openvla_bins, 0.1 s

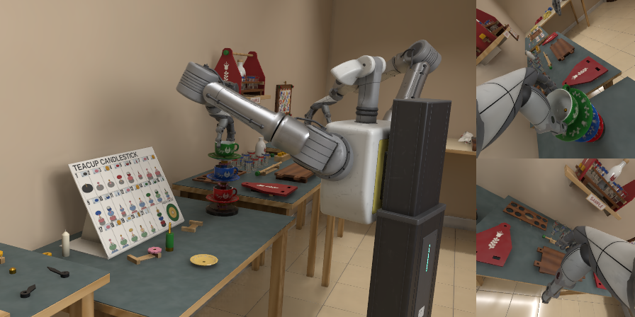R 353 -140 2126, -5 98 18, -76 -15 63, 104, tips 9 -10 133, 25 112 135, 7 113 135, -11 113 131. L -52 -60 1880, -4 98 19, -41 15 -90, 69, tips 12 -8 134, 26 -93 136, 7 -93 135, -11 -47 60. Base. Camera 570, 5 -98 -19

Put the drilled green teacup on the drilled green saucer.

128 128 128 128 128 128 255 128 128 128 128 128 128 128 128 128 128 128 128 128 129 128 128 128 128 134 127 128 128 128 128 128 128 128 128 128 128 128 128 128 128
